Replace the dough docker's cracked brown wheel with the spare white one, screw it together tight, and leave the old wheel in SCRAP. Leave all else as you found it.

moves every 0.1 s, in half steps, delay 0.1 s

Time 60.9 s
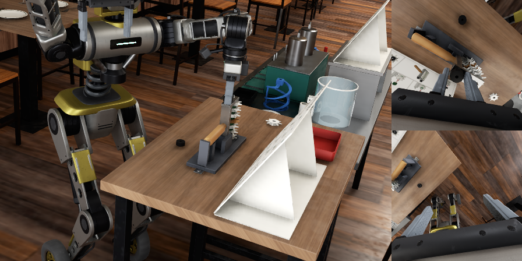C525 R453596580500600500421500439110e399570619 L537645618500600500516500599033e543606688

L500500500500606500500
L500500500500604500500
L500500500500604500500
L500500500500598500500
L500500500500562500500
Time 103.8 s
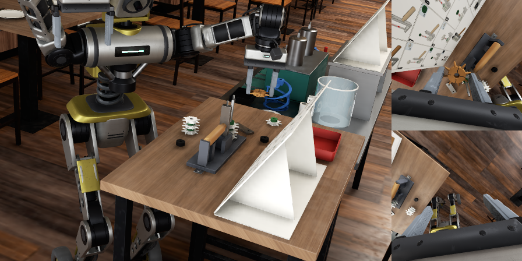C525 R443596561500600500411500454110e396570608 L560633606500600500400500504053e564598675

L608502558500478500500
L608502558503480499500e514506539
L610502557503480499500
L610502557500478500500
L606512558500478500500
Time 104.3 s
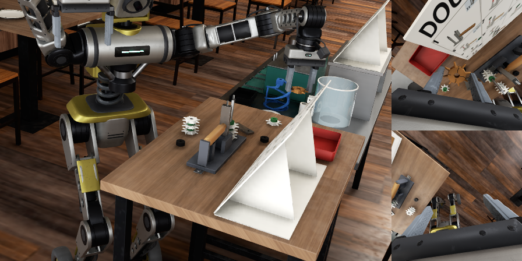C525 R442596561500600500411500454110e396570608 L591633622500600500401500484053e570601687

L598536552501476498500
L584562544501474498500
L556592528501474498500
L527608513501478498500
L509600504500484500500
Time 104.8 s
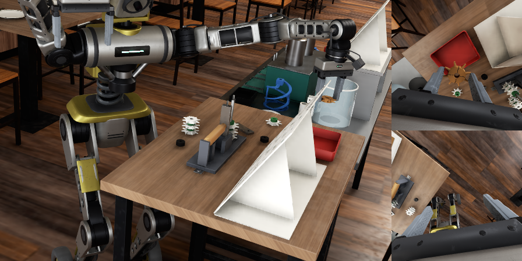C525 R442596561500600500411500454110e396570608 L614647635499600500408499461053e574609692

L502580501498488499500
L498546499
L500516500500498500500
L501502498
hold
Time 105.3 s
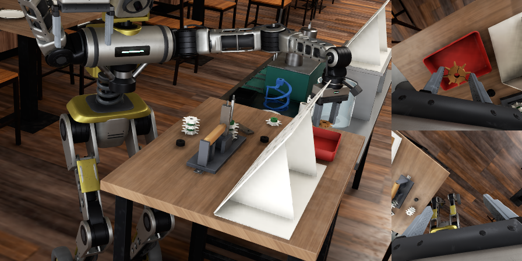C525 R442596561500600500411500454110e396570608 L616664636500600500412500452053e576616696

L498500499
hold
hold
L498516499500486500500e498496504
L496536498500474500500e500502504
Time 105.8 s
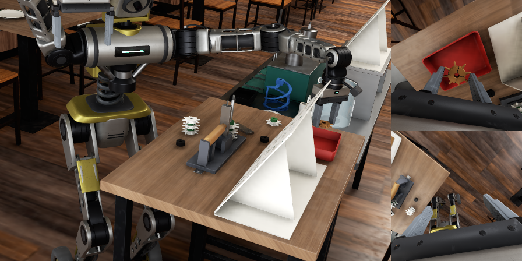C525 R442596561500600500411500454110e396570608 L615665635500600500412500453053e576616695

L496554498500476500500e504518506
L496564498500482500500e504524506
L497564501
L499554502
L500532500
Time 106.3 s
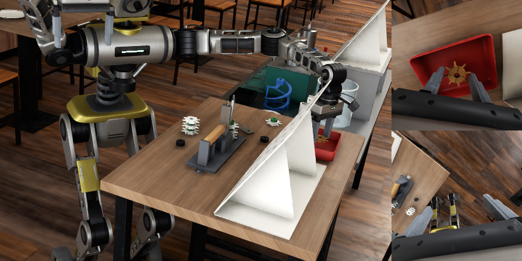C525 R442596561500600500411500454110e396570608 L614679635500600500422500438053e577620696

L500514500
hold
L500500500500500500513
hold
hold
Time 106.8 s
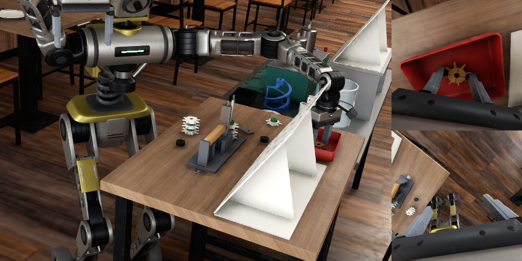C525 R442596561500600500411500454110e396570608 L614683635500600500422500438061e577621696

hold
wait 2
L500486500
L500468500
L500446500
L500434500
